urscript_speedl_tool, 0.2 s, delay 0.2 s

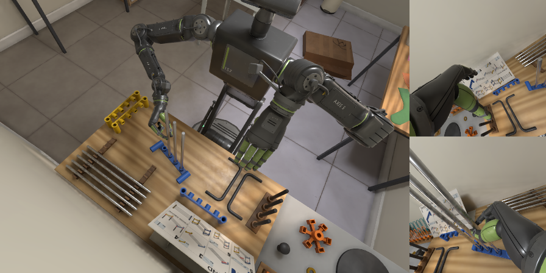R -66 804 407, 59 43 -68, -75 1 -66, 1, tips 16 35 124, 16 56 125, 7 45 62, -10 43 56, -21 39 53. L 182 520 246, 0 100 0, 55 0 83, 96, tips 15 12 123, 21 -106 124, 4 -106 125, -13 -107 122, -28 -104 102. Base. Camera 1037, 10 89 45, 99 -11 0

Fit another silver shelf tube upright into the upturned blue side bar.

speedl(in_tool([-0.014, -0.003, 0.005, 0.01, 0.04, 0.01]), a=5) # right
rq_move(254) # right
set_thumb([0.000, 0.000, 0.000]) # right
set_index([0.000, 0.000, 0.000]) # right
set_middle([0.000, 0.000, 0.000]) # right
set_ring([0.000, 0.000, 0.000]) # right
set_little([0.000, 0.000, 0.000]) # right
speedl(in_tool([0.000, 0.000, 0.000, 0.00, 0.00, 0.00]), a=5) # left
rq_move(0) # left
set_thumb([0.000, 0.000, 0.000]) # left
set_index([0.000, 0.000, 0.000]) # left
set_middle([0.000, 0.000, 0.000]) # left
set_ring([0.000, 0.000, 0.000]) # left
set_little([0.000, 0.000, 0.000]) # left
set_base([0.000, 0.000, 0.00])
